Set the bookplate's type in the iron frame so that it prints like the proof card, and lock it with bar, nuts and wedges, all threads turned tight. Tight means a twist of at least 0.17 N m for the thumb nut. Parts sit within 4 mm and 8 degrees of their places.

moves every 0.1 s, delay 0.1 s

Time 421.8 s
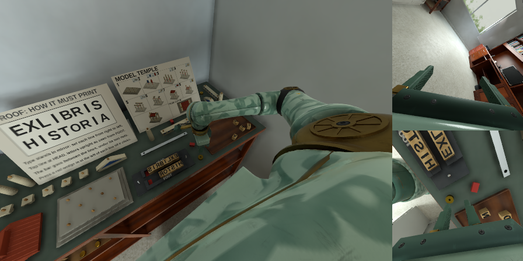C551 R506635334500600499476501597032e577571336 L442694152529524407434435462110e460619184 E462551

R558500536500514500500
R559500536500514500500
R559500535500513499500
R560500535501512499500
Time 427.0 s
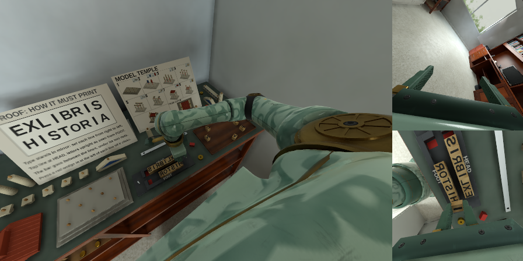C551 R478633316501600500457500591025e546580338 L442694152529524407434435462110e460619184 E462551

R457502468500494501500
R466505474499495501500
R480510485
R492513495500499500500
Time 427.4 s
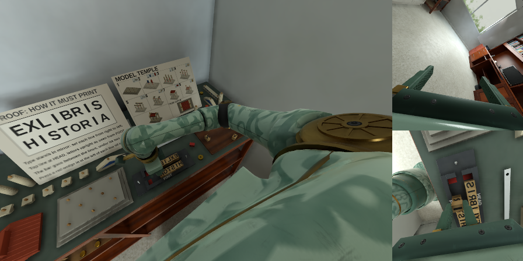C551 R459634302500600500449500586025e525584332 L442694152529524407434435462110e460619184 E462551

R500510499500499500500
R501504500
hold
hold
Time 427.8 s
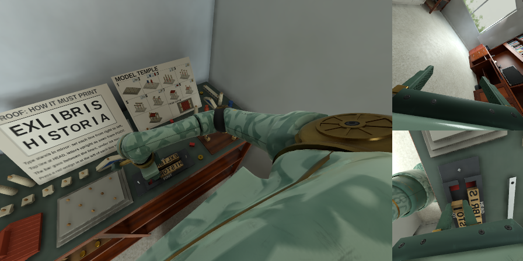C551 R457637301500600500447500585025e523586329 L442694152529524407434435462110e459619184 E462551

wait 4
R501506500500501500500
R501512500
R501515500
R501513500
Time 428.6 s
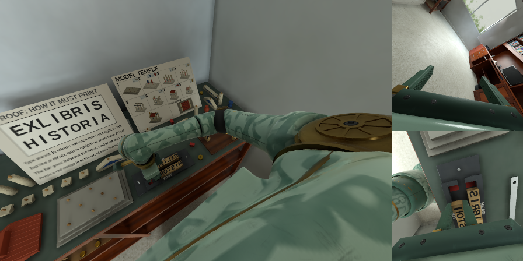C551 R457640301501600500448500585025e524587329 L442694152529524407434435462110e459619184 E462551

R501510500
R502507499
R502503499
R503501499
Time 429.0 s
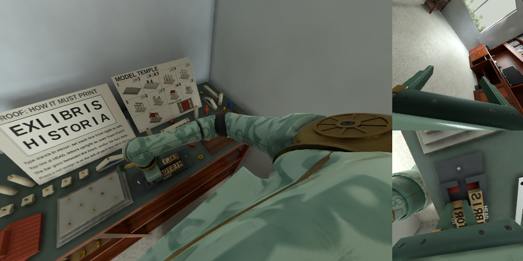C551 R458644301500600500448500585025e525590327 L442694152529524407434435462110e459619184 E462551

hold
hold
R501500499500501500510
R501500499500501500507
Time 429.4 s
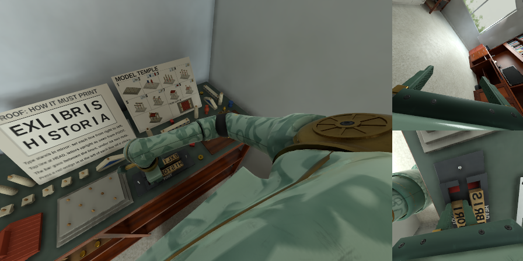C551 R458645301500600500448500585025e526590327 L442694152529524407434435462110e460619184 E462551

hold
hold
hold
hold
R501491500
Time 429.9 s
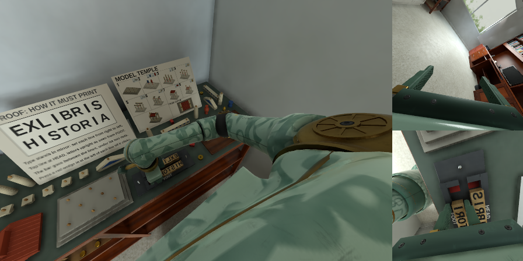C551 R458645301500600500449500586032e526590327 L442694152529524407434435462110e459619184 E462551

R502482502500499500500
R511477510500493500500e510490512
R524479520500486500500
R539487531499478500500
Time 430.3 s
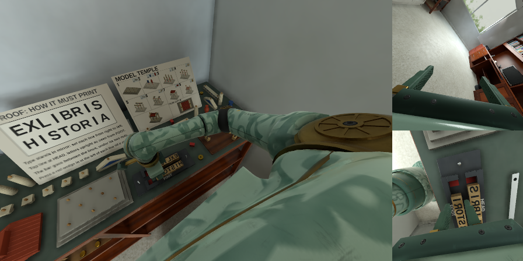C551 R462638303500600500443500582032e527587330 L442694152529524407434435462110e460619184 E462551

R550495539499471500500
R556500542500466499500
R559501541500463500500e567491502
R560500539500460500500
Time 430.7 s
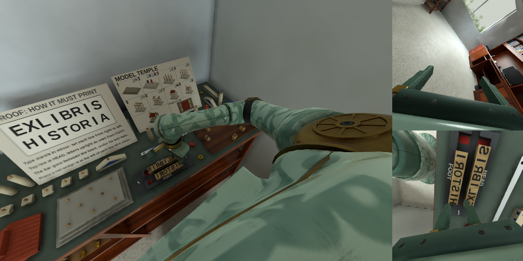C551 R482635319500600500414500551032e549583336 L442694152529524407434435462110e460619184 E462551

R561500538500459500500
R561500536500458500500
R562501535500458500500
R563500533500459500500
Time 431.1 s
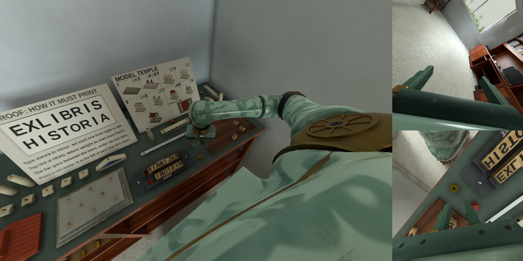C551 R507635335499600500400499495032e576575334 L442694152529524407434435462110e460619184 E462551

R564500531500460499500
R564500529500463500500
R562500527500467500500
R556499524500473500500
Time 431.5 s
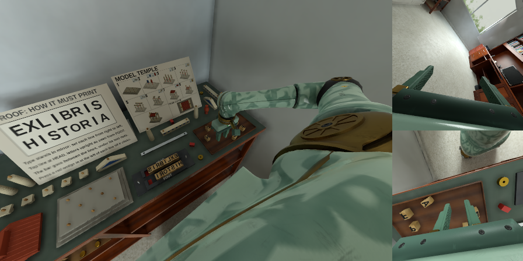C551 R534636348500600500417500444032e597560328 L442694152529524407434435462110e460619184 E462551

R546500518500479500500
R529505511500487500500
R516509506500493500500
R506507502
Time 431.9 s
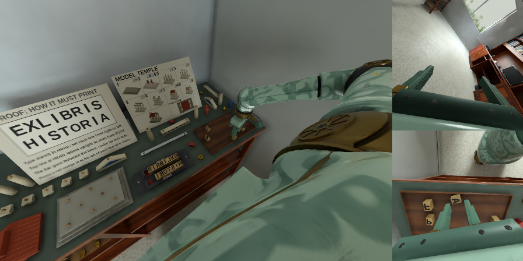C551 R550637355500600500434500425032e604547323 L442694152529524407434435462110e460619184 E462551

R502502500
hold
hold
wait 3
R499499499
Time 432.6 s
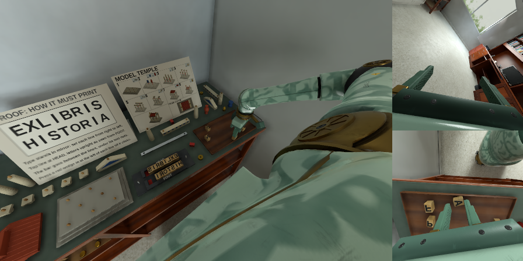C551 R551638355500600500435500424032e605547323 L442694152529524407434435462110e460619184 E462551

hold
R499500500
hold
hold
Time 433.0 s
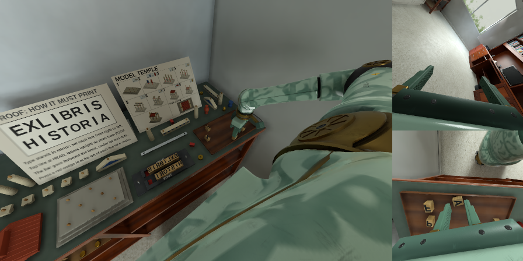C551 R551638355500600500435500424032e605547323 L442694152529524407434435462110e460619184 E462551

R500504500500499500500
R499510499500498500500
R499513499
R500513499
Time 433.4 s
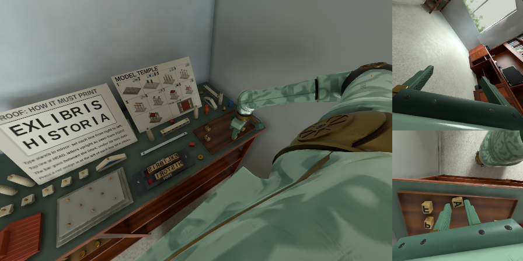C551 R550641355500600500436500423032e604549323 L442694152529524407434435462110e460619184 E462551

R501511499
R500508499
hold
hold
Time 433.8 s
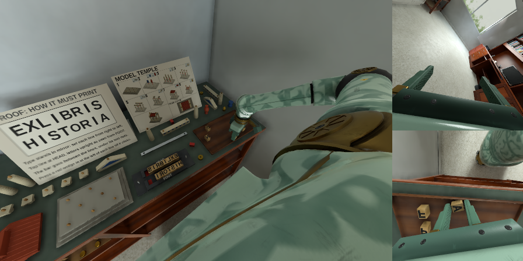C551 R550645355500600500436500423032e603552324 L442694152529524407434435462110e460619184 E462551

hold
R500500500500500500484
hold
hold
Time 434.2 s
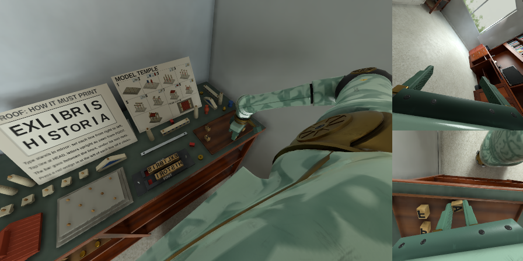C551 R550645355500600500436500423025e603552324 L442694152529524407434435462110e460619184 E462551

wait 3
R500492500
R499483500500501500500
R491473497500505500500
R480470493500511499500
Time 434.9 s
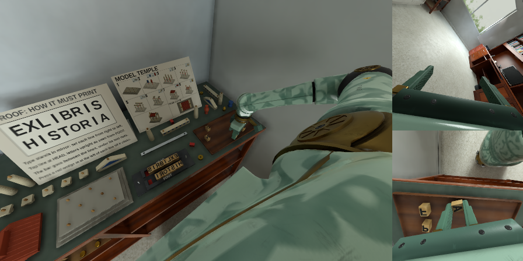C551 R550642355500600500436500423025e604550323 L442694152529524407434435462110e460619183 E462551

R463477486500518499500
R447489479500524500500
R439496474500529500500
R437499472500532500500
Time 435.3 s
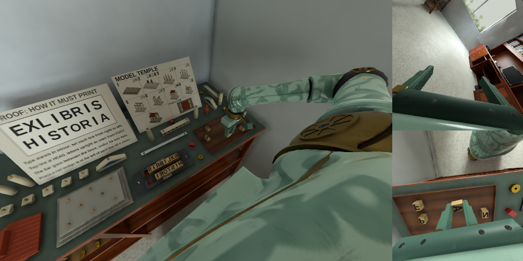C551 R536633349500600500420500440025e600554326 L442694152529524407434435462110e460619184 E462551

R438500471500534500500
R438500469500537500500
R439499468501538500500
R440499467501538500500
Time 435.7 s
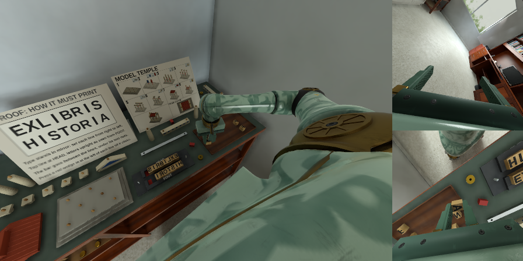C551 R510633337500600499401500485025e582572333 L442694152529524407434435462110e460619184 E462551

R441499465500538500500
R442499464500538500500
R443499462500536500500
R444499461500535500500
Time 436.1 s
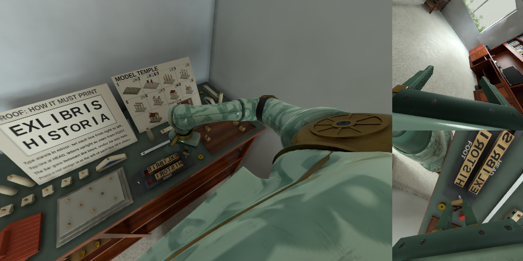C551 R486633323500600500407500537025e556581337 L442694152529524407434435462110e460619184 E462551

R445500460500532500500
R448500461500529501500
R456502465500523501500
R466505471500517501500e463506482
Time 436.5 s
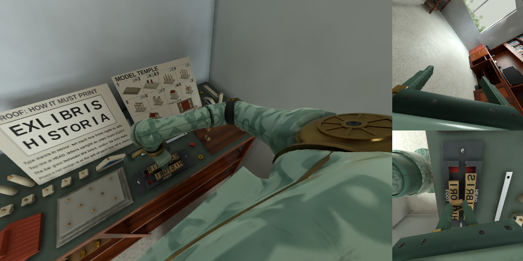C551 R463633307501600500433500574025e529582334 L442694152529524407434435462110e460619184 E462551

R480510483500510501500e481510485
R492513493500506501500
R499509499
R501504500
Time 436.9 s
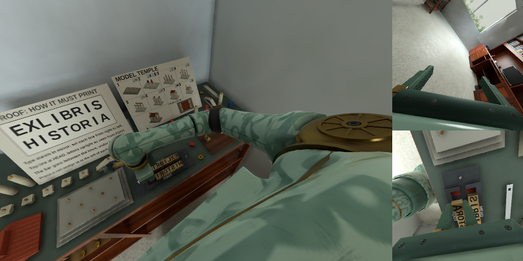C551 R453636299500600500447500585025e519585328 L442694152529524407434435462110e460619184 E462551

hold
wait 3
R501499500
hold
hold
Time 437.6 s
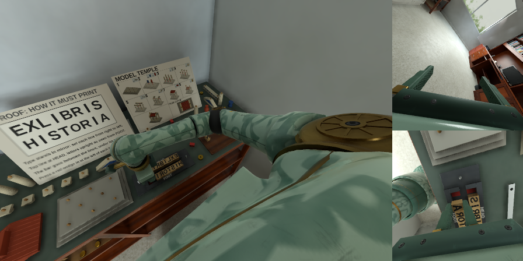C551 R453637299500600500448500585025e519586328 L442694152529524407434435462110e460619184 E462551

hold
R500506500
R500512500
R501515499
R501514499
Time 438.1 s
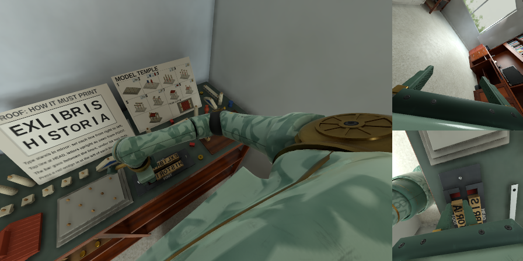C551 R453641299500600500447500585025e520587327 L442694152529524407434435462110e460619184 E462551

R502510500
R502506500
R503503499
R503501499
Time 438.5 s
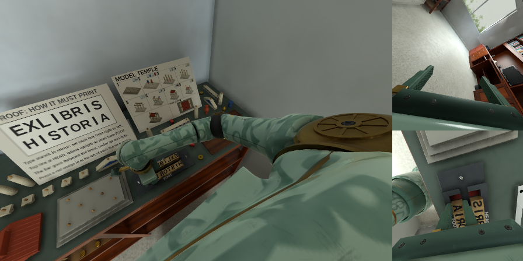C551 R454644299500600500448500585025e521590326 L442694152529524407434435462110e460619184 E462551

hold
hold
hold
R501501499500499499510
R501501499500499499507
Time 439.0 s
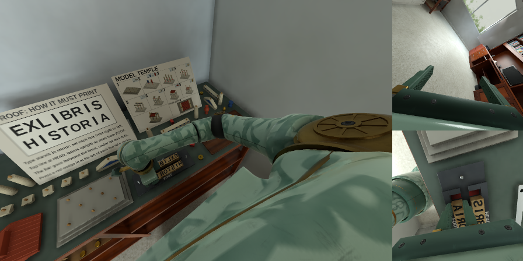C551 R454644299499600500448499585025e522590326 L442694152529524407434435462110e460619184 E462551

R501500500
hold
hold
hold
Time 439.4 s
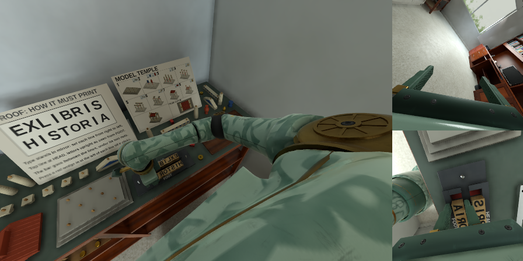C551 R455645299500600500447500585032e522590326 L442694152529524407434435462110e460619184 E462551

R500492500
R499484501
R495479509
R489479521500500500496
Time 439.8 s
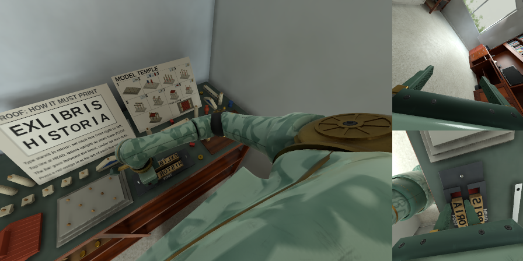C551 R454641299500600500447500585032e521588327 L442694152529524407434435462110e460619184 E462551

R481485536
R475494547e489493500
R472499553
R474502552
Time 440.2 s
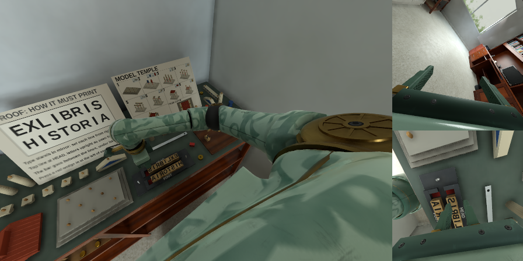C551 R446635315500600500447500585028e517583329 L442694152529524407434435462110e460619184 E462551

R478507544500500500500
R483512534
R490515519
R495515508
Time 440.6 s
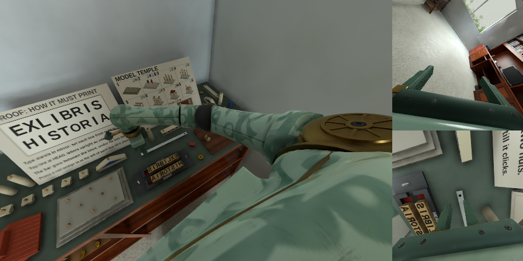C551 R437639332501600499447501585028e510580326 L442694152529524407434435462110e460619184 E462551

R499510502
hold
hold
hold
hold
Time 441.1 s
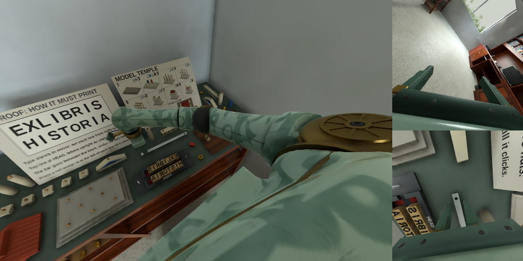C551 R437642333500600500447500585028e508581324 L442694152529524407434435462110e460619184 E462551

R500506499
R500511498500501500500
R500513498
R500512499
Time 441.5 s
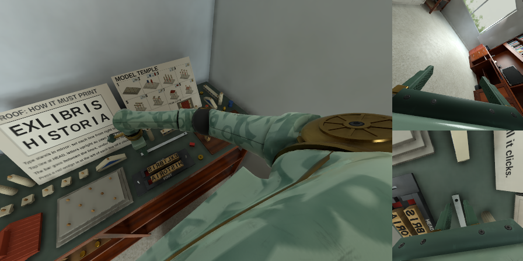C551 R437645332500600500448500585028e508582323 L442694152529524407434435462110e460619184 E462551

R500510500
R500507500
R500503500
hold
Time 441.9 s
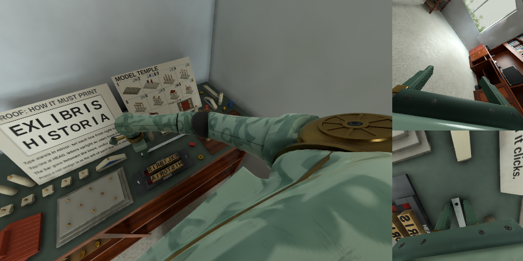C551 R437649332500600500448500585028e507584322 L442694152529524407434435462110e460619184 E462551

R500501500500500500472
hold
hold
hold
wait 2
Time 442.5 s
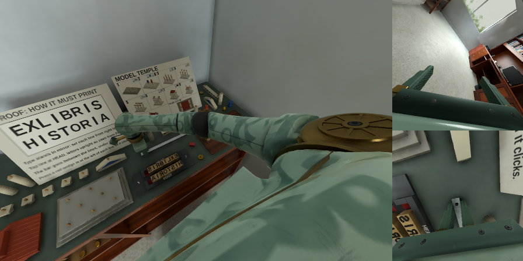C551 R436649332500600500448500585016e507584322 L442694152529524407434435462110e460619184 E462551

R501493499
R501484499
R501473497
R501468491
R503472472
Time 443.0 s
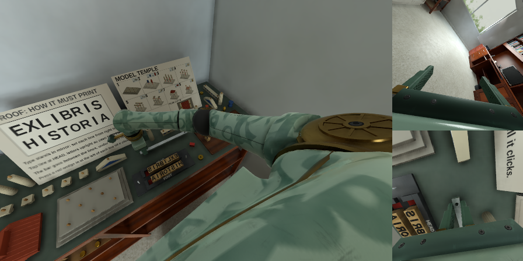C551 R437643332500600500448500585016e508582324 L442694152529524407434435462110e460619184 E462551

R505482454
R507492442
R507497439500499500500
R507503445
